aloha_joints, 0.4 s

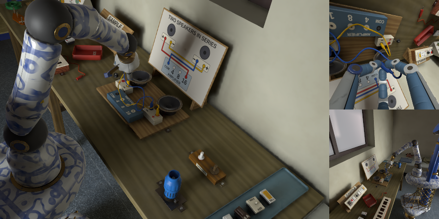R joints 52 15 52 120 33 26 -83, 542 59 187, 48 39 -79, 46 66 60, 11, tips 0 -15 147, 12 3 145, -12 3 145. Torso joints 499. Base. Camera -201 -609 850, 64 41 -65, 59 -80 8
[0.907, 0.260, 0.899, 2.096, 0.573, 0.446, -1.448, 0.07, 0.000, -0.015, 0.147, 0.012, 0.003, 0.145, -0.012, 0.003, 0.145, 0.499, 0.000, 0.000, 0.000]

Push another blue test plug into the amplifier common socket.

[1.049, 0.604, 1.112, 2.230, 0.840, 0.198, -1.687, 0.00, 0.000, -0.015, 0.146, -0.001, 0.001, 0.139, 0.001, 0.001, 0.139, 0.500, 0.000, 0.000, 0.000]
